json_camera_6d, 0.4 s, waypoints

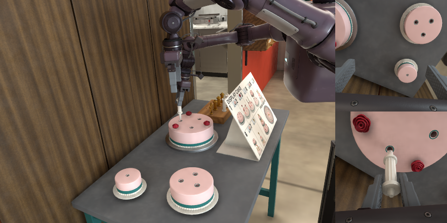R 54 -45 1327, -16 93 33, 27 37 -89, 24. L 30 -100 951, 10 91 40, -16 41 -90, 110. Base. Camera 696, -10 -91 -40
{"right": {"position": [0.054, -0.045, 1.327], "rotation": [0.949, 0.048, 0.312, 0.274, 0.366, -0.889], "gripper": 0.024}, "left": {"position": [0.030, -0.100, 0.951], "rotation": [0.983, -0.024, -0.183, -0.157, 0.414, -0.897], "gripper": 0.110}, "base": [0.000, 0.000, 0.000]}

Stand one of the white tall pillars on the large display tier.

{"right": {"position": [0.056, -0.028, 1.335], "rotation": [0.949, 0.048, 0.312, 0.274, 0.366, -0.889], "gripper": 0.014}, "left": {"position": [0.030, -0.100, 0.951], "rotation": [0.983, -0.024, -0.183, -0.156, 0.413, -0.897], "gripper": 0.110}, "base": [0.000, 0.000, 0.000]}
